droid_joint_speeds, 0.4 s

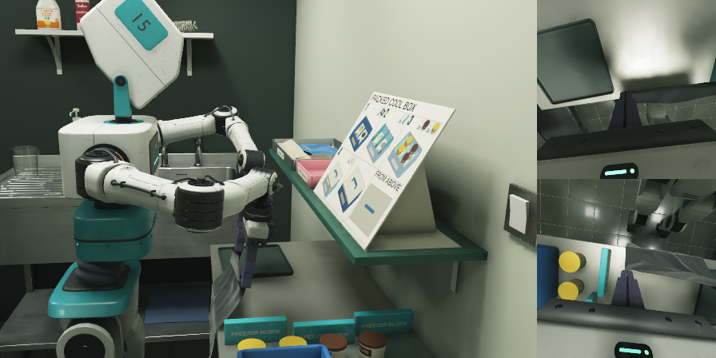R joints 88 48 -94 113 -85 89 64, 377 -193 127, -14 0 -99, -2 100 0, 2. L joints 100 19 -107 103 -75 76 -100, 373 42 127, -15 0 -99, 2 -100 0, 2. Torso joints 408. Base. Camera 295 -1350 673, 11 96 -24, 99 -11 1

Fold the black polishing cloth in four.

[0.00, 0.04, -0.01, 0.13, -0.45, -0.19, 0.11, 0.98, 0.10, 0.00, -0.10, 0.14, -0.47, -0.17, 0.25, 1.00, 0.000, 0.000, 0.000, 0.000]
